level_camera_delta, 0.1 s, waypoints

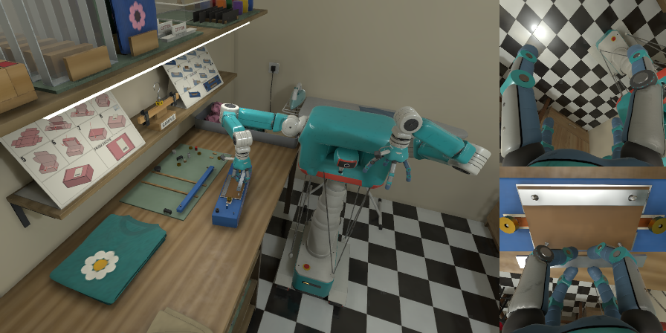R -6 833 1061, 1 100 0, 81 -1 58, 22, tips 0 -17 122, 17 0 122, 0 18 122, -18 0 122. L 511 609 828, 0 100 -1, -95 0 31, 126, tips 0 73 123, 73 0 123, 0 -73 123, -73 0 123. Base. Camera 1773, 2 58 81, 100 -4 0

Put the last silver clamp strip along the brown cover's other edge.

R498516502500500500486t500516491i475501484m499473484r525501485 L499500500501500500500 B500500500
